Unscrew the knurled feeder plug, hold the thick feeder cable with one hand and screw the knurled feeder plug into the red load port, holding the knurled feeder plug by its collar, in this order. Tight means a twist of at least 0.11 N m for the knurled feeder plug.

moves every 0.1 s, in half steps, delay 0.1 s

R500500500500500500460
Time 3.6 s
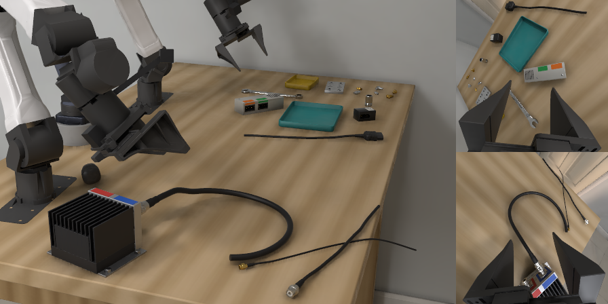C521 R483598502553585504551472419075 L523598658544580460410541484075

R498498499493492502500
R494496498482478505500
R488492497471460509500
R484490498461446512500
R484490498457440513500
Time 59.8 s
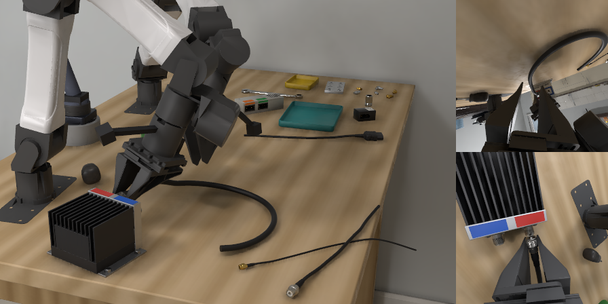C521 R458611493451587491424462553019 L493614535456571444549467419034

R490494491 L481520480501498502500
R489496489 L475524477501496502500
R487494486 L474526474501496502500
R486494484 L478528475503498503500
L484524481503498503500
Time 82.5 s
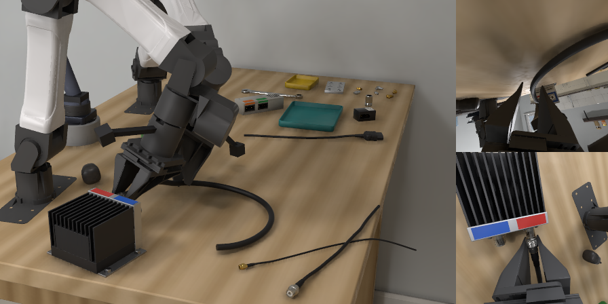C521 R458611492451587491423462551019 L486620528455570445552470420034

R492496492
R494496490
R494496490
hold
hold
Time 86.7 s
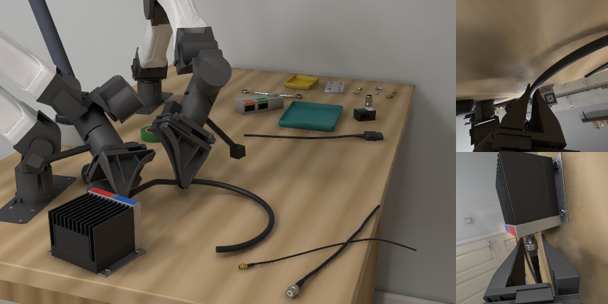C521 R460612488547547425454585524036 L486621526456571444553470421009

R498500499501502504500
R498502501519502530500
R495504505541504557500
R492504508559506580500
R489506511569506596500
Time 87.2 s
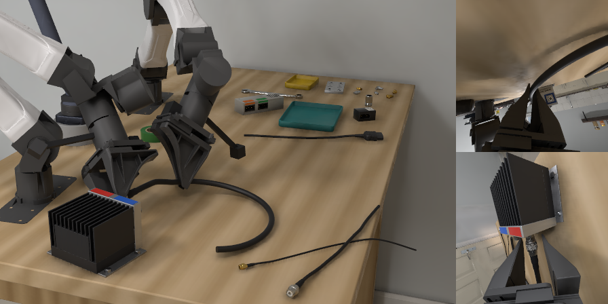C521 R459612489525575438431558543036 L486621526456571444553470421009

R489504511573504603500
R489500511572504602500
R484500512567504597500
R482500514559504587479
R479502515540504559500
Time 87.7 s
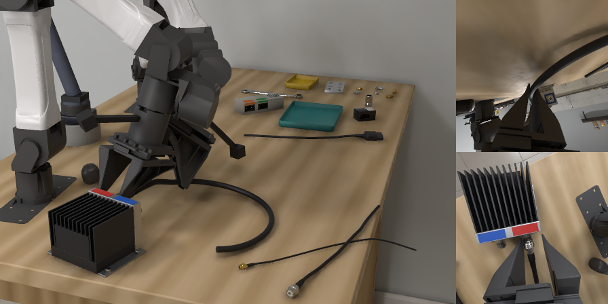C521 R460611489457589484420471552023 L486621526456571444553470421009

R468500520523506535500
R467504522514506518493
R471508521510506509500
R476514518493506481500
R482522514472504449500
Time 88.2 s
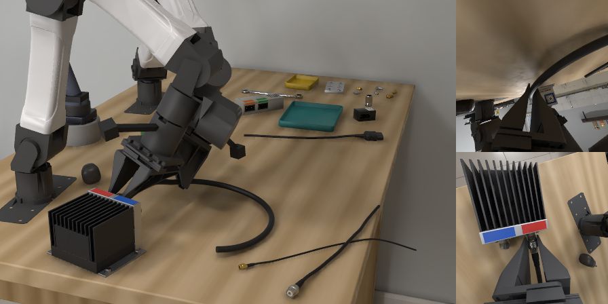C521 R458609490452587485421466551019 L486621526456571444553470421009

R492528508455502421500
R506532502445500404500
R513530497439496398500
R520526495437494396500
R526520495442492401500
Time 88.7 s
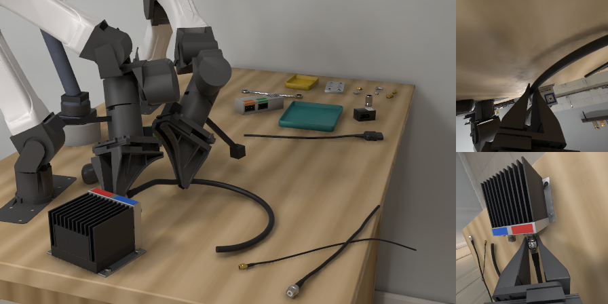C521 R456610489524572435430559539019 L486621526456571444553470421009

R530516496451492412517
R502500501503502503500 L500500500500500500500
R493496502502500507500
R497498503
hold
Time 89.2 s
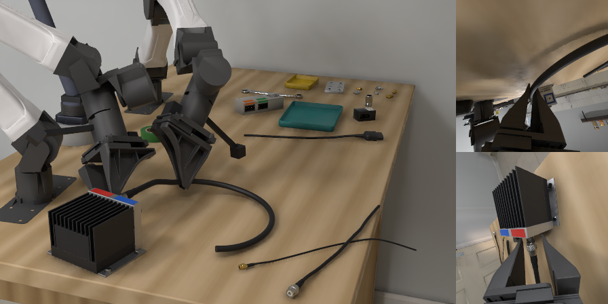C521 R456610489526569432431562537036 L487621525457571444554470421009

R503504503502498501483
hold
hold
R505510505506500500514
R511514505510498501500
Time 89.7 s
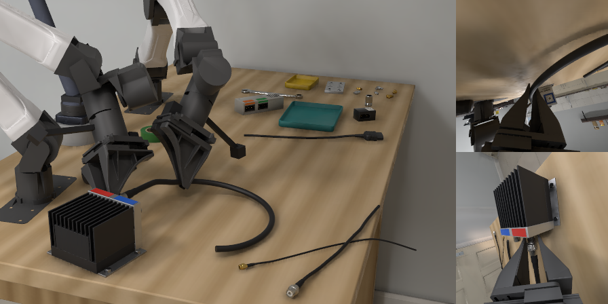C521 R456610489526570433431562537035 L487621525457571444554470421009

R522514504511498497500
R524512504509498496500
R522510504507498496500
R516506502507500498500
hold
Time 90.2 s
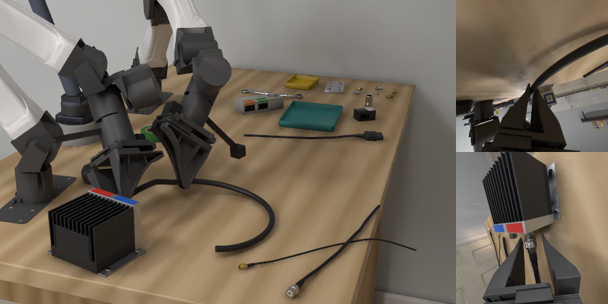C521 R460613490527574438431560541036 L487621525457571444554470421009

R506500502
hold
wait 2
R504500501503500503500
R501502502517500521500
R496502505532502544500
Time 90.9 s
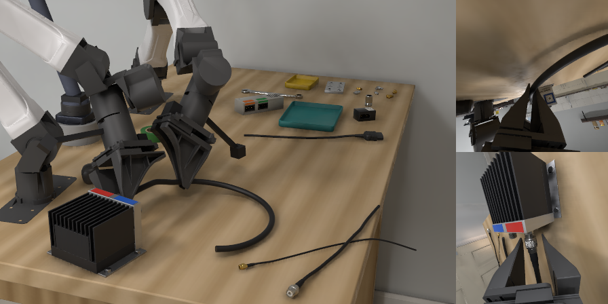C521 R460614490522578442428553544036 L487621525457571444554470421009

R492500506543504562500
R492498508549504571500
R492496506552502576500
R494496507552502574500
R495496505546502566500
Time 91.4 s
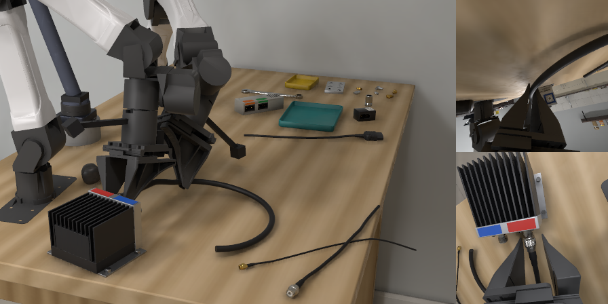C521 R458612492474593474417491555036 L487621525457571444554470421009

R497496503539502556479
R502498501523500535500
hold
R499500502503500503493
hold
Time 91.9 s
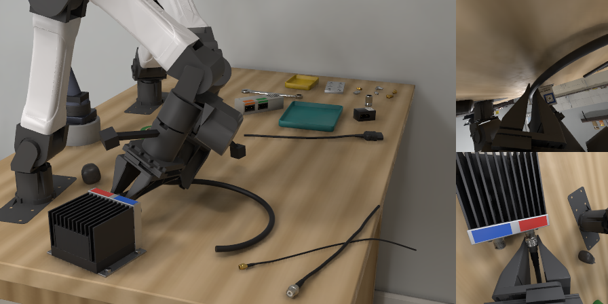C521 R457611492445583494426454549019 L487621525457571444554470421009

hold
R499502502499500498500
R500506500485500477500
R501510496470500450500
R505512495455500430500
R508510494447500419500
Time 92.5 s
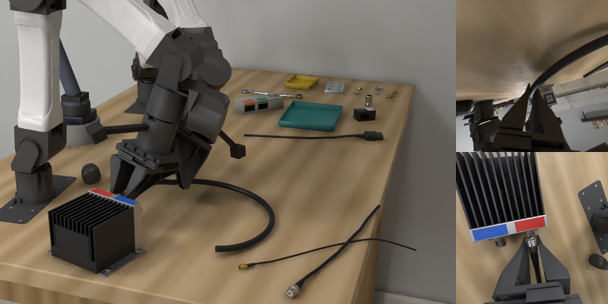C521 R458613492476593472416495554019 L487621525457571444554470421009

R512508493443498414500
R514506494443498412500
R516502494449498420500
R518498496457498428517
R516498500474498451500
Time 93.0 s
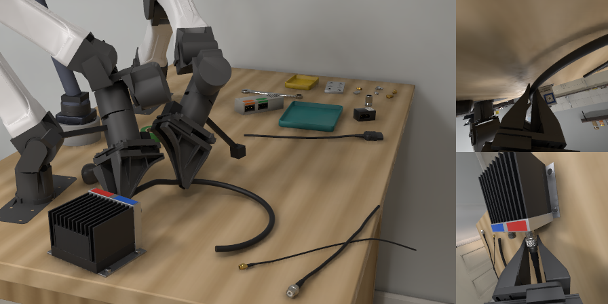C521 R460613490531569435434565538030 L487621525457571444554470421009

R514500502
R508498502498500491500
R498502501501500502500
R490506499515502527500
R487506503533502553500
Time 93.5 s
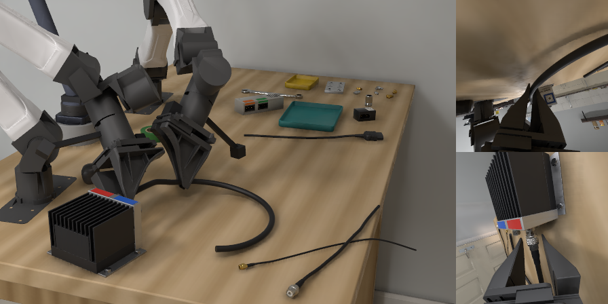C521 R461613490532570436434565539036 L487621525457571444554470421009

R491502504549504569500
R488502505556504582500
R488500505558502584500
R490498506557502586500
R495494505551502578500
